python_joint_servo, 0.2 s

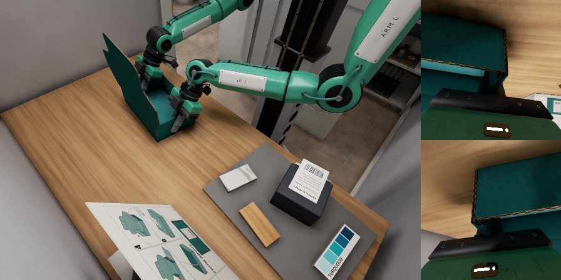R joints -21 4 5 101 4 -50 2, 415 -319 24, 51 -5 -86, 10 100 0, 9. L joints 13 2 -67 80 -16 -69 66, 434 -90 33, 52 -5 -85, 10 100 1, 9. Torso joints 902. Base. Camera 736 354 642, -46 -42 -78, -72 69 6
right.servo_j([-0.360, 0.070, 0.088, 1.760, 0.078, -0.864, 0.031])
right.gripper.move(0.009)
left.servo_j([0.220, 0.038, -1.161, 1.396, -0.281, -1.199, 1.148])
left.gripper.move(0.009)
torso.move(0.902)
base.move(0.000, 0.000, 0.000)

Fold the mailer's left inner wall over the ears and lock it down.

right.servo_j([-0.363, 0.073, 0.084, 1.741, 0.082, -0.823, 0.024])
right.gripper.move(0.007)
left.servo_j([0.220, 0.032, -1.161, 1.381, -0.297, -1.192, 1.163])
left.gripper.move(0.004)
torso.move(0.901)
